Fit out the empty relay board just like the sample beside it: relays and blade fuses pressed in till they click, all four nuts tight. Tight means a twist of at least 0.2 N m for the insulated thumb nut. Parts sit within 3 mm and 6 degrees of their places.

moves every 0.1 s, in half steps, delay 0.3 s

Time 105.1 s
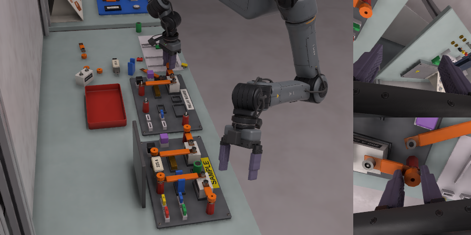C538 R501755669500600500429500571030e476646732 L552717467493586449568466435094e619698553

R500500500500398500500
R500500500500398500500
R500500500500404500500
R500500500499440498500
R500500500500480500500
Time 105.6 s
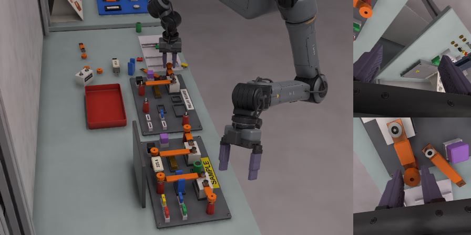C538 R501755669500600500404500471030e475646732 L552717467493586449568466435094e619698553

hold
R500500500500500500500
hold
R500500500500500500470
hold
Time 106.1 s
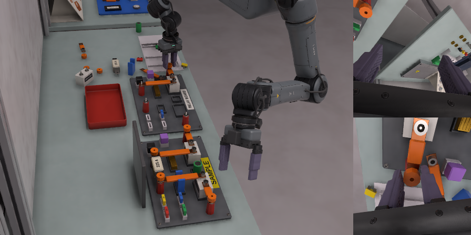C538 R501755669500600500415500447030e475646732 L552717467493586449568466435094e619698553

hold
hold
hold
hold
R500500500500508500500
R500500500500544500500
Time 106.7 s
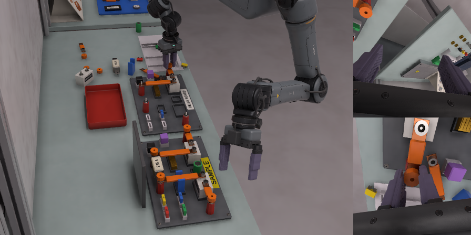C538 R501755669500600500415500447025e475646732 L552717467493586449568466435094e619698553

R500500500500582500500e497498499
R500500500500600500500
R500500500500602500500
R500500500500602500500
R500500500500604500500
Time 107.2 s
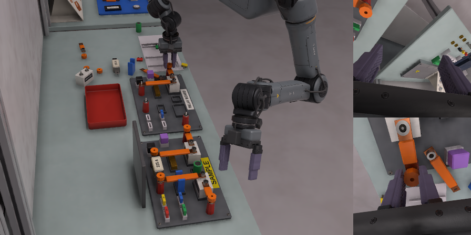C538 R501755669500600500401500486025e475646731 L552717467493586449568466435094e619698553

R500500500500604500500
R500500500500602500500
R500500500500602500500
R500500500500604500500
R502500499500604500500
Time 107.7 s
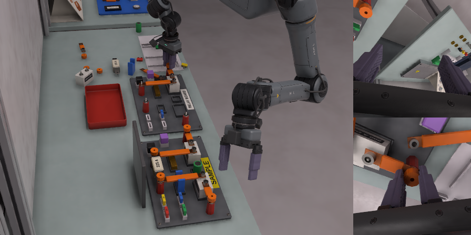C538 R501755669500600500434500575025e476646732 L552717467493586449568466435094e619698553

R502500499500602500500e500500500
R502500499500602500500
R501500497500602500500
R501500497500604500500
R501500497500604500500
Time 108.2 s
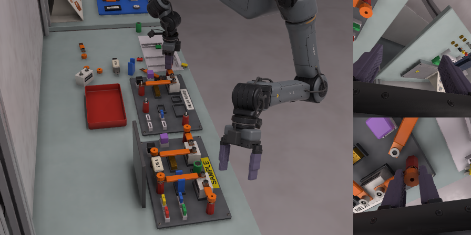C538 R501755669500600500525500597025e477647733 L552717467493586449568466435094e619698553

R501500497500602500500
R501500497500602500500
R501500497500604500500
R499500498500604500500e498500501
R499500498500602500500
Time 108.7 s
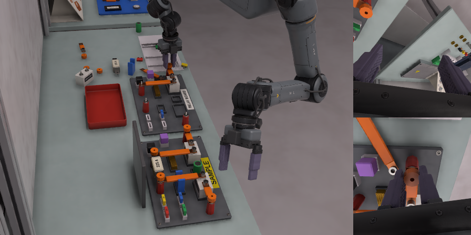C538 R501755670500600500594500533025e479647734 L552717467493586449568466435094e619698553

R499500498500602500500
R499500498500604500500
R499500498500604500500
R499500498500602500500
R499500498501602502500
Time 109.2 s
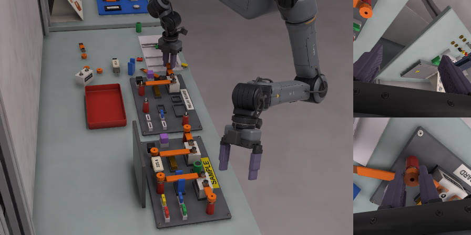C538 R502755670500600500580500440025e480648734 L552717467493586449568466435094e619698553

R499500498501604502500
R499500498500596500500e499500498
R497500499500558500500
R497500499500520500500
hold
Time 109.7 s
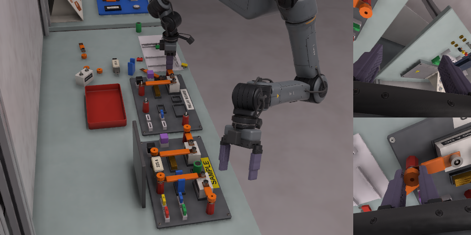C538 R502755669500600500495500400025e481649735 L552717467493586449568466435094e619698553

hold
R497500499500500500510
R497500499500500500505
hold
hold
R501500502500492500500
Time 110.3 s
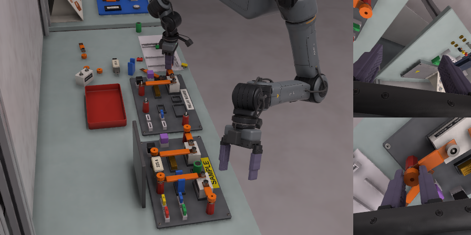C538 R502755669500600500477500403025e481648735 L552717467493586449568466435094e619698553

R503500501500456500500
R503500501500416500500
R500500500500400500500
R498500501500398500500
R500500500500396500500
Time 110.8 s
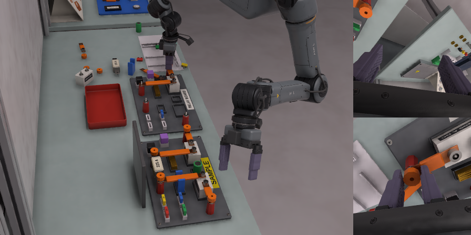C538 R501755669500600500500500400030e481648735 L552717467493586449568466435094e619698553

R500500500500396500500
R500500500500398500500
R500500500500398500500
R500500500501398502500e491498493
R500500500501398502500
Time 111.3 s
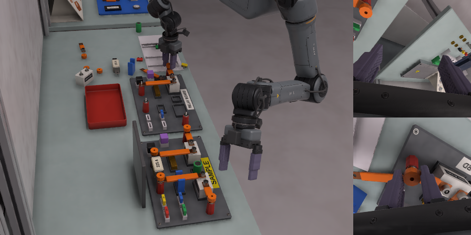C538 R501755669500600500583500445030e480648735 L552717467493586449568466435094e619698553

R499498498500396500500
R503500501502396499500
R500500500500398500500
R499500498500398500500
R500500500500398500500
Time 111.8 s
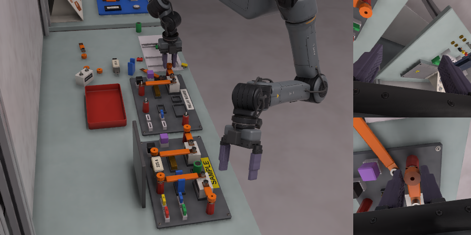C538 R501755669500600500588500547030e478647734 L552717467493586449568466435094e619698553

R500500500500396500500
R499500503500396500500
R500500500500398500500e491496495
R500500500500398500500
R499500498500398500500
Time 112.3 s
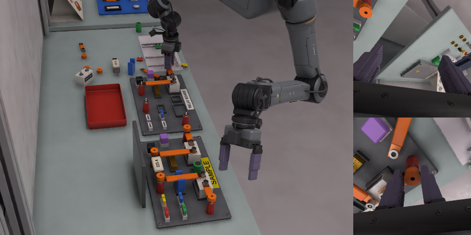C538 R501755669500600500519500598030e478647733 L552717467493586449568466435094e619698553

R501500502500398500500
R500500500500396500500
R500500500500396500500
R500500500500404500500
R500500500500442500500
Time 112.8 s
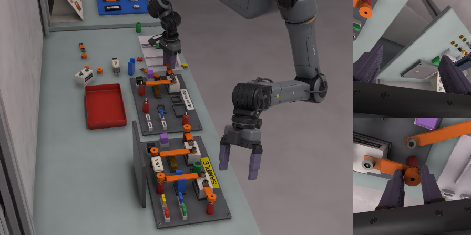C538 R501755669500600500429500571030e476646732 L552717467493586449568466435094e619698553

R500500500500480500500
hold
hold
R500500500500500500470
hold
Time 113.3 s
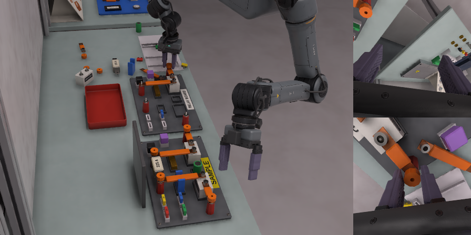C538 R501755669500600500402500522030e476646732 L552717467493586449568466435094e619698553

hold
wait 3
R500500500500508500500
R500500500500544500500
R500500500500582500500e500500500
R500500500500600500500
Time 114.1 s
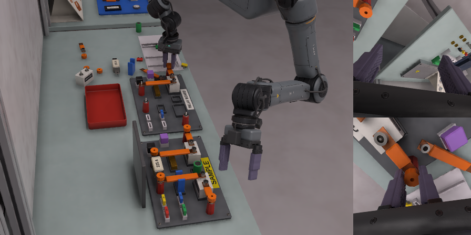C538 R501755669500600500402500522025e476646732 L552717467493586449568466435094e619698553

R500500500500604500500
R500500500500604500500
R502500499500602500500
R502500499500602500500
R502500499500604500500e501500502
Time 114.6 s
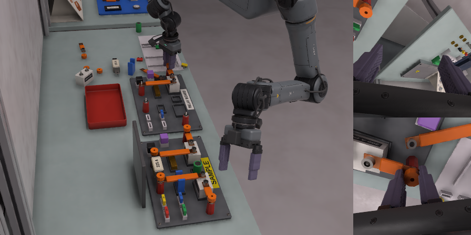C538 R501755669500600500441500581025e476647732 L552717467493586449568466435094e619698553

R502500499500604500500
R501500497500602500500
R501500497500602500500
R501500497500604500500
R501500497500604500500
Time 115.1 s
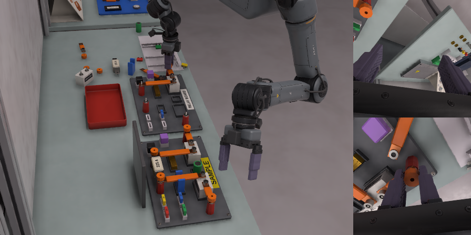C538 R501755670500600500544500590025e478647733 L552717467493586449568466435094e619698553

R501500497500604500500
R501500497500602500500e500500500
R500500496500602500500
R498500496500602500500
R498500496501604502500
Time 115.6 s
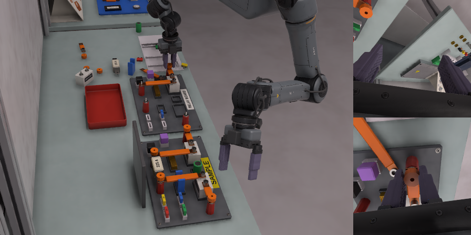C538 R501755670500600500597500523025e479648734 L552717467493586449568466435094e619698553

R498500496501606502500
R498500496498598501500
R499500498498562501500
R500500500500524500500
R502500499
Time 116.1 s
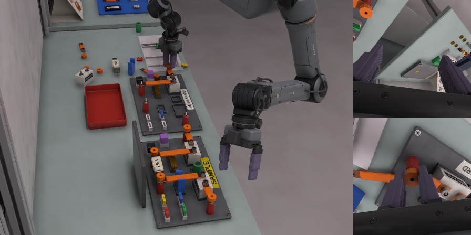C538 R501755669500600500568500426026e480648735 L552717467493586449568466435094e619698553

hold
R502500499500506500500
R502500499500530500500
R502500499500554500500
R500500500500540500500
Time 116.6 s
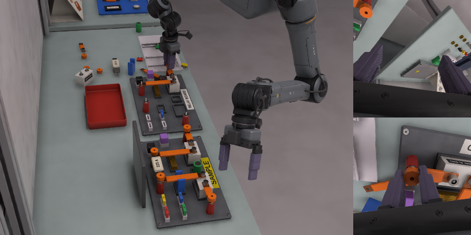C538 R501755669500600500553500415026e481648735 L552717467493586449568466435094e619698553

R499500498500514500500
hold
hold
R499500498500500500510
R500500500500500500506
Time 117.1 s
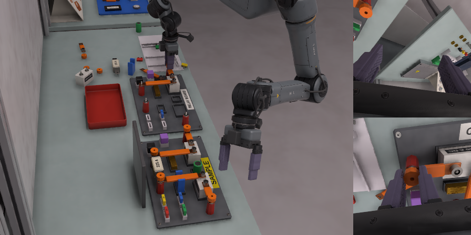C538 R501755669500600500528500404025e481649735 L552717467493586449568466435094e619698553

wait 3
R500500500
hold
hold
R499472503
R497446510498502501500
R489450531499506503500
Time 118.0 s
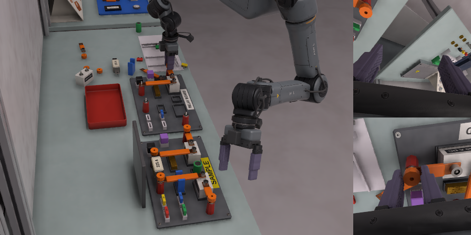C538 R501755669500600500528500404031e481649735 L552717467493586449568466435094e619698553

R481468555500510504500
R479492576498514505500
R479512591496518506500
R488532593497520508500
R503544587497520508500
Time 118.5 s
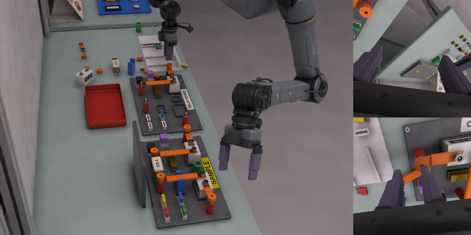C538 R499746676498600500524500403031e482636741 L552717467493586449568466435094e619698553

R532554569497518508500
R556556548495518509500
R577552525495520509500
R588542509497520508500
R584528500497516508500e521578494
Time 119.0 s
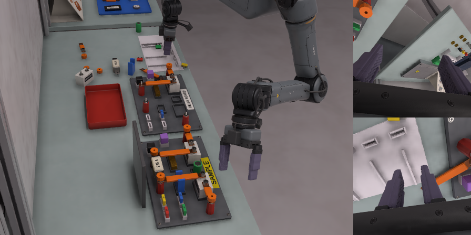C538 R499755699492600498506498400031e487624746 L552717467493586449568466435094e619698553

R572516497496514506500
R538508498
R513502499
hold
hold
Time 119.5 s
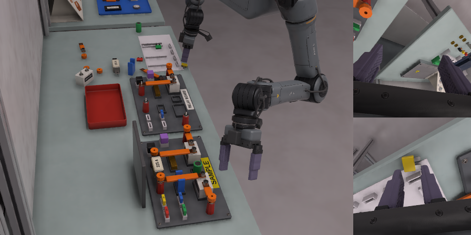C538 R520764702484599496490494401031e492642745 L552717467493586449568466435094e619698553

hold
hold
R498494496493478503506
R498488496486454508500
R501484502483442511500
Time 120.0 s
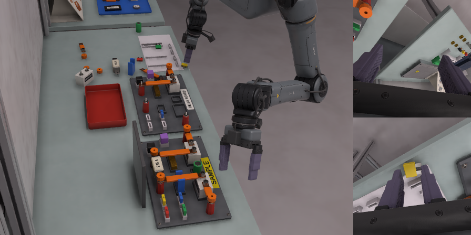C538 R522765701484599496489494401031e493643745 L552717467493586449568466435094e619698553

R500486504482438514500
R499494507482436518500
R497502508481436523500
R499506509483436526500
R499508509482438529500
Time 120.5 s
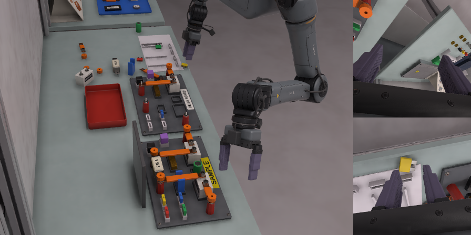C538 R522762702482595474536482408037e493639746 L552717467493586449568466435094e619698553

R499510507482440531500
R499508509482444535500
R499508509482446540500
R500508511484448541500
R499504509485456536500e513540490
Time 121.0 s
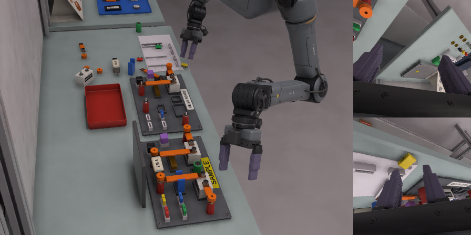C538 R521764704481583447585487449037e495642746 L552717467493586449568466435094e619698553

R500502506489466531500
R499500503492482518500
hold
R500500500500500500500
hold
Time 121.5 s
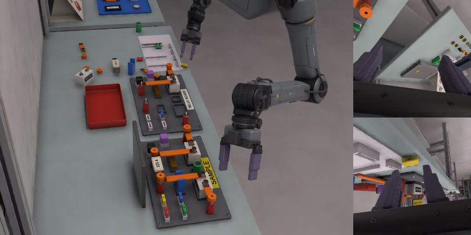C538 R521765706481568429598514488037e499652744 L552717467493586449568466435094e619698553

hold
R495514489
R490526476
R491526471
R494520479
R498512490
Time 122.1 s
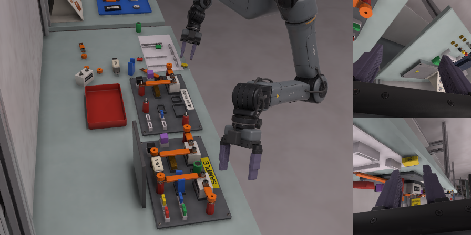C538 R521766706481567428598515488037e500654744 L552717467493586449568466435094e619698553

hold
hold
hold
R498500501500500500463
hold
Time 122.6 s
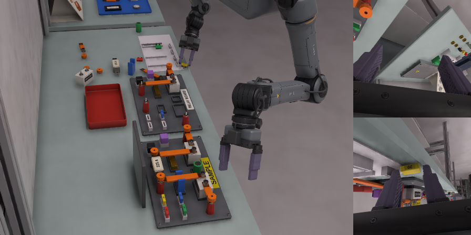C538 R519770701481567428598515488037e500657742 L552717467493586449568466435094e619698553

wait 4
R502500499
hold
R501480497
R500448496501502497500
R491428484503504490500
